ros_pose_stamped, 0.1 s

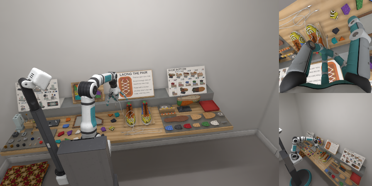R 543 -168 297, 6 -3 -100, 97 26 5, 0, tips 0 -6 134, 89 -29 145, 5 4 136, -6 3 135, -89 -29 145. Base. Camera -833 -279 1203, 85 -6 -53, -10 -99 -5
pose: {position: {x: 0.5431, y: -0.1676, z: 0.2969}, orientation: {x: 0.610, y: 0.792, z: 0.007, w: 0.033}}
gripper: {position: 0.0000}
thumb: {thumb_x: 0.0000, thumb_y: -0.0063, thumb_z: 0.1343}
index: {index_x: 0.0894, index_y: -0.0290, index_z: 0.1449}
middle: {middle_x: 0.0053, middle_y: 0.0037, middle_z: 0.1358}
ring: {ring_x: -0.0058, ring_y: 0.0035, ring_z: 0.1352}
little: {little_x: -0.0888, little_y: -0.0288, little_z: 0.1448}
base: {forward: 0.0000, left: 0.0000, turn_left: 0.000}

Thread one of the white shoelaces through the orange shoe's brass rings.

pose: {position: {x: 0.5251, y: -0.1604, z: 0.2589}, orientation: {x: 0.610, y: 0.792, z: 0.005, w: 0.015}}
thumb: {thumb_x: 0.0000, thumb_y: 0.0040, thumb_z: 0.1254}
index: {index_x: 0.0895, index_y: -0.0291, index_z: 0.1448}
middle: {middle_x: -0.0027, middle_y: -0.0043, middle_z: 0.1283}
ring: {ring_x: 0.0023, ring_y: -0.0034, ring_z: 0.1280}
little: {little_x: -0.0885, little_y: -0.0286, little_z: 0.1450}
